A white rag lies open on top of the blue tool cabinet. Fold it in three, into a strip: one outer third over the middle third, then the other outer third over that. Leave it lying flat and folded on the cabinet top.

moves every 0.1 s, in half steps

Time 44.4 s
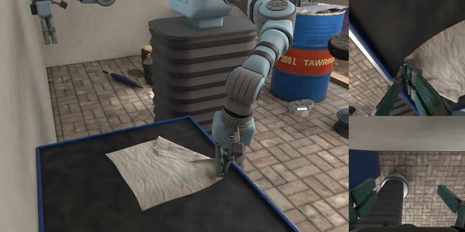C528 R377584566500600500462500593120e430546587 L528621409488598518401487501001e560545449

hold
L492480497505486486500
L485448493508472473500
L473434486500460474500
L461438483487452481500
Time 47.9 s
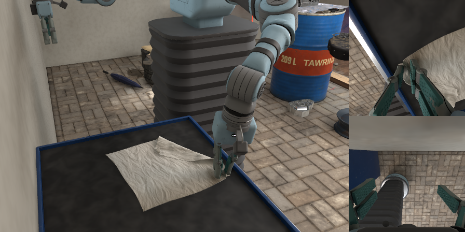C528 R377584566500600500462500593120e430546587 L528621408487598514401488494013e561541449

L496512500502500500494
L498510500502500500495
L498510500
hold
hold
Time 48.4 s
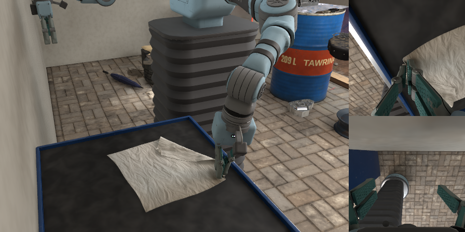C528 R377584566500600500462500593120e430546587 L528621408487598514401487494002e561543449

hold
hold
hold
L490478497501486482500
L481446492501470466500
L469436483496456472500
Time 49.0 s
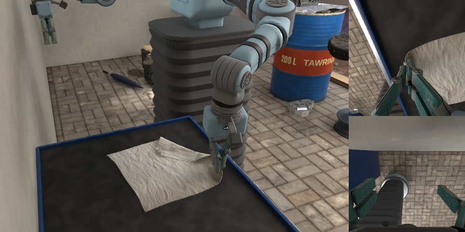C528 R377584565500600500462500593120e430546587 L524614407498599513402501479002e559543448

L458442479491446483500
L452464476487442491500
L448486474482440497500
L448510472484440499500
L452532470488442501500
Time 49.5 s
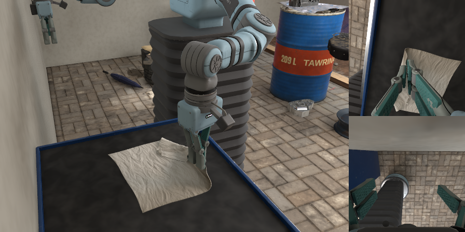C528 R377584566500600500462500593120e430546587 L512610400500600503426502432002e547552448

L464552475492450499500
L475560484494462498500
L487540493494476500500
hold
L502500500498498500500
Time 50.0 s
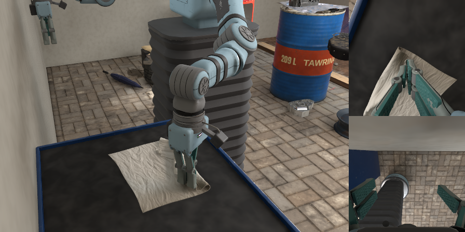C528 R377584566500600500462500593120e430546587 L507619397500600500444500417002e537559450

hold
hold
L498500500500500500513
hold
hold
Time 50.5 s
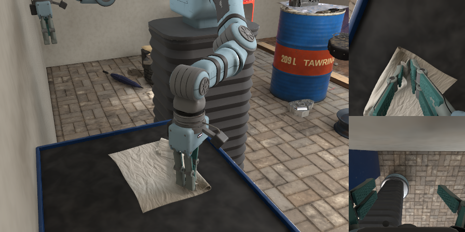C528 R377584566500600500462500593120e430546587 L507620397500600500444500417015e537559450

hold
L500498500
L493500489498500502500
L486502479494500505500
L484498475493500507500
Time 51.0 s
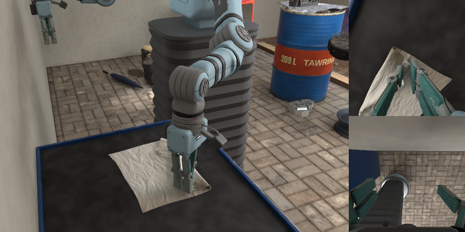C528 R377584566500600500462500593120e430546587 L505620395497600498444496417015e534558450

L482490476494500505509
L484466497498504500500
L486444523502510496516
L482446553504518494500
L474462576505526492509
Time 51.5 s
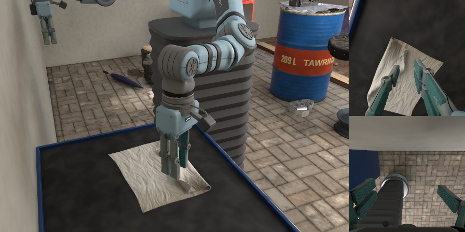C528 R377584566500600500462500593120e430545587 L500609400499600497436497423035e536557449

L468478594504530494500
L468492598504528498505
L470502600506530500500
L470510598506530500500
L471514588506530500500
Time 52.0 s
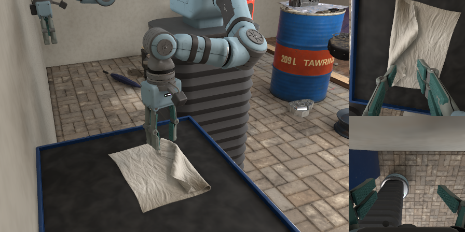C528 R377584566500600500462500593120e430545587 L492608423500600497419498441045e544562452

L476516574506528498500
L486510545
L495504516504506500500
hold
hold
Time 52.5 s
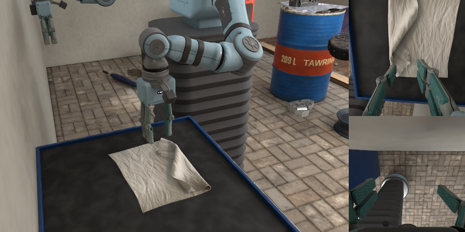C528 R377584566500600500462500593120e430546587 L488610433500600499412500452045e543567455

L505518492502500500479
L507536485500502500500
L507542489
L502538496
L500524500
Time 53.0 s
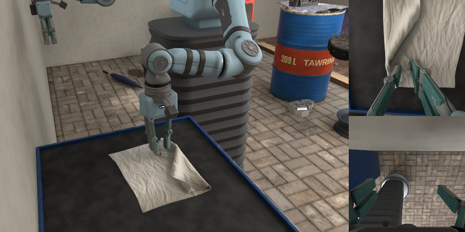C528 R377584566500600500462500593120e430546587 L490619430500600500412500453024e543569457

L500514500500500500488
L498508498
L494504498500500500484
L492502497
L492502497
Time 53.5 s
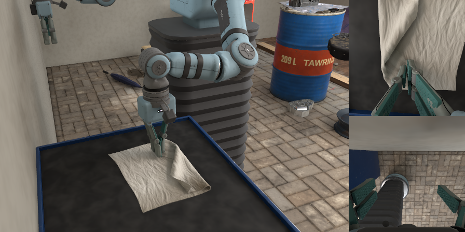C528 R377584566500600500462500593120e430546587 L488621430500600501412501453002e541571458

L494502498
hold
hold
hold
L500484504498508500500
L495468510500520502500
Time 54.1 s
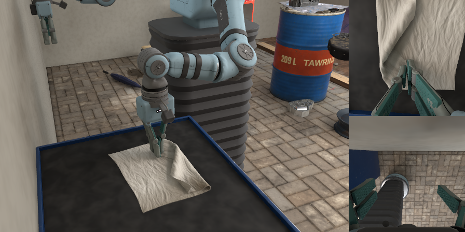C528 R377584566500600500462500593120e430546587 L488621430500600500412500453002e540571458

L490458519502540504500
L486454529504558506500
L483460535503564508500
L481470533501564508500
L477496516500552506500
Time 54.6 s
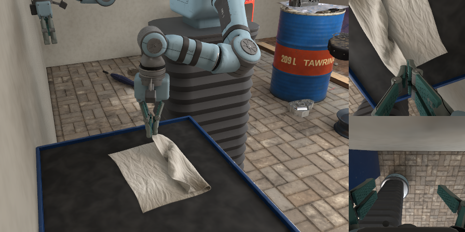C528 R377584566500600500462500593120e430546587 L484609437494600501400494503002e541568456

L474518500500536502500
L475532492498522498500
L477536490496512494500
L484536497495506492500
L490532501495502492500
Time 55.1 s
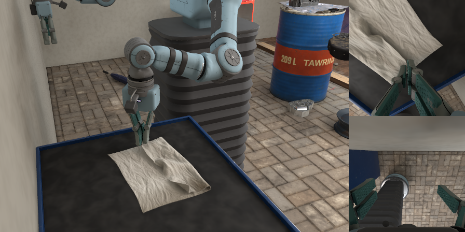C528 R377584565500600500462500593120e430546587 L478617436498600502403498523002e531575461

L496520502
hold
hold
hold
hold
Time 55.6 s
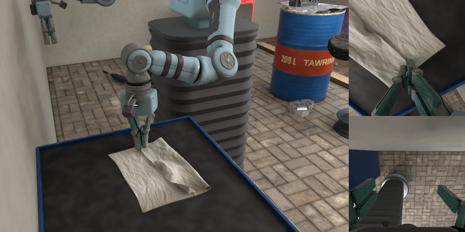C528 R377584566500600500462500593120e430546587 L477620436500600500403500523002e529577463

hold
L500500500498500500513
hold
L500500500500500500500
hold
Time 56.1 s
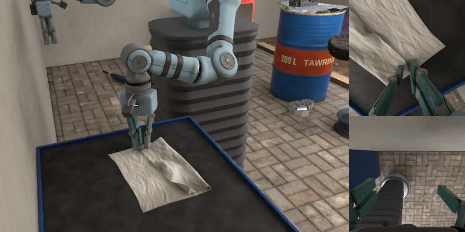C528 R377584566500600500462500593120e430546587 L477620436500600500403500523015e529577463

L494500500500500502500
L480502500496500504500
L470502502496500506500
L468496501
L476486500500492504505
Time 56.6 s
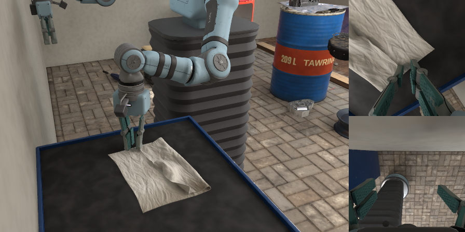C528 R377584566500600500462500593120e430546587 L471619436497600498403497522015e524578465

L490476497502480506500
L502468494503460510509
L509464487505438512500
L512468481507424511504
L514472473510420505500
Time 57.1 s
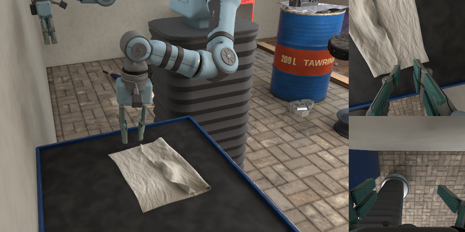C528 R377584566500600500462500593120e430546587 L472611433489599498405489471028e528574460

L515476465508420501504
L515484459506416495500
L515492459505418492504
L517496459503418492500
L519500459503420492503
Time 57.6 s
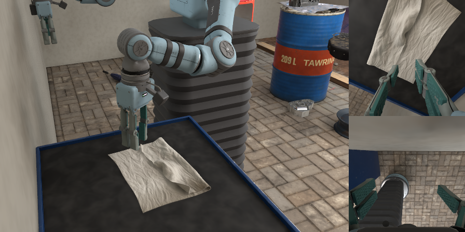C528 R377584566500600500462500593120e430546587 L476608421496600498453497412039e526568456

L519504457505420492500
L517508459504420494500
L515510463500418496500
L515510467498418498500
L515510469496418500500
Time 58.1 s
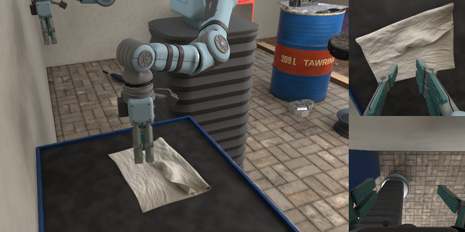C528 R377584566500600500462500593120e430546587 L481610411500600501527501404040e522564454

L510508479496438500500
L505504490498470500500
hold
hold
hold
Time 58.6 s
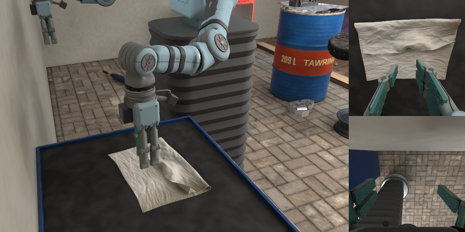C528 R377584566500600500462500593120e430546587 L482611409500600500547500412040e521563454

L502522502496500504500
L504544504493500507500
L504544504
L502534502498500502500
L500522502
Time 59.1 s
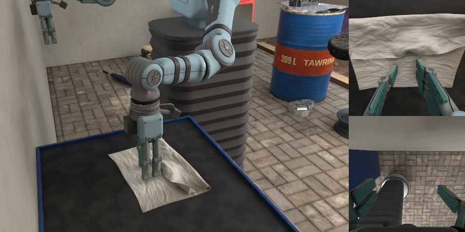C528 R377584566500600500462500593120e430546587 L482621410497600497547498412040e525567455

L500510502
L505504508
L513504515
L520504522
L526504524
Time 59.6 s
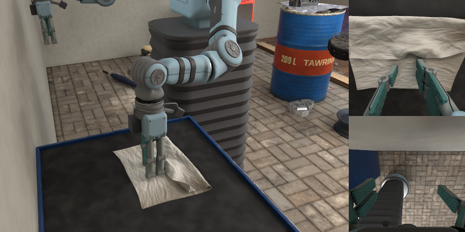C528 R377584566500600500462500593120e430546587 L485621413497600496547498412040e530568456

L528504528
L526504526
L524504524
L518504522
L511504513
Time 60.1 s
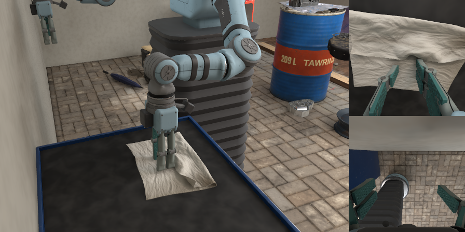C528 R377584566500600500462500593120e430545587 L491621419497600496547498412039e542568456

hold
hold
hold
L500490498504486496500
L500474496508468495503
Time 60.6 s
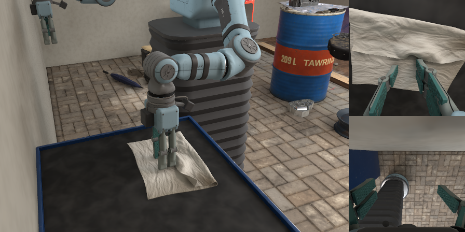C528 R377584566500600500462500593120e430546587 L491620419498600498554499416040e542568455

L501462492506446496500
L501460486502426498500
L504462478500418500500
L504464472500416500500
L505472464500416500500
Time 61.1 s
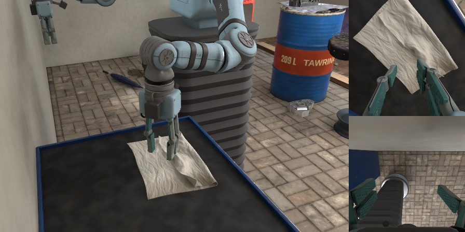C528 R377584566500600500462500593120e430546587 L492610415500600500593500463043e538563452

L506480456500416500500
L504488452498418500500
L504496452498418500503
L506502452498416500500
L506504454496418500500
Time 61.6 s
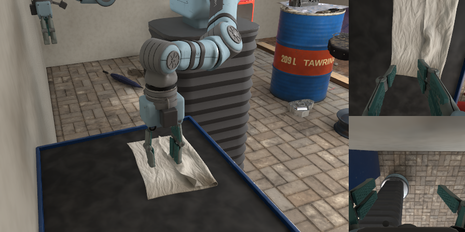C528 R377584566500600500462500593120e430546587 L493608401500600501588500548046e528558450

L506506456494416502500
L505510458494416505500
L505512462487416507500
L503512468486424505500
L502508480490452503500
